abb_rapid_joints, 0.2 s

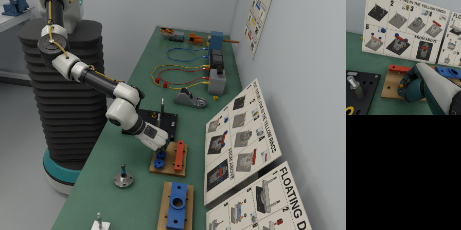R joints 1 65 59 96 -37 -6, 402 -674 861, 26 32 -91, 85 -52 5, 2, tips 15 34 124, 16 57 125, 6 44 64, -10 41 57, -22 42 52. Torso joints 387. Base. Camera 272 -1353 1511, 19 79 -59, 98 -16 10
MoveAbsJ [0.5,64.8,59.3,96.2,-37.0,-5.6], vmax, fine, tool0;
g_MoveTo 1.7;
Set_thumb [15.3,33.9,123.8];
Set_index [16.2,57.3,125.3];
Set_middle [6.3,44.0,63.7];
Set_ring [-10.1,41.0,56.5];
Set_little [-21.8,41.6,51.5];
Set_torso [387.5];
Set_base [0.0,0.0,0.0];

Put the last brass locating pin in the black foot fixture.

MoveAbsJ [0.1,68.7,61.7,96.1,-39.6,-0.8], vmax, fine, tool0;
g_MoveTo 0.0;
Set_thumb [17.0,47.8,119.1];
Set_index [17.9,44.3,120.3];
Set_middle [6.3,45.0,62.9];
Set_ring [-10.0,43.0,55.7];
Set_little [-21.4,41.7,51.2];
Set_base [0.0,0.1,0.0];
